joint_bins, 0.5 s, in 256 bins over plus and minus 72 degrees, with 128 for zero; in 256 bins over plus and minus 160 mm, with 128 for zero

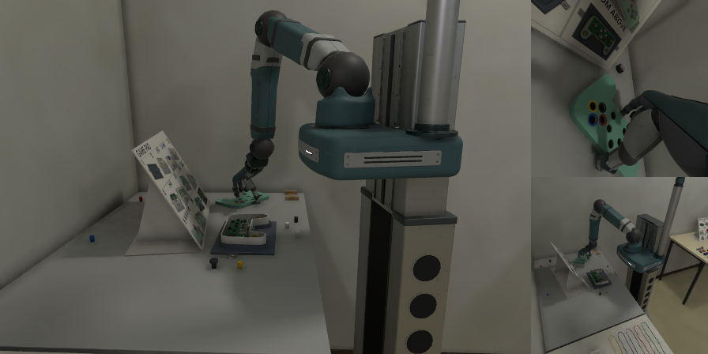R joints 67 59 115 -34 -27, 258 -466 794, -21 -21 -95, 71 -71 0, 56, tips 15 -2 124, 15 95 125, 6 43 72. Torso joints 717. Base. Camera 312 833 1178, -9 -97 -23, -100 9 -1

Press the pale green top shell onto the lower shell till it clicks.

128 128 128 128 128 90 129 150 127 130 106 127 128 129 127 128 128 128 128
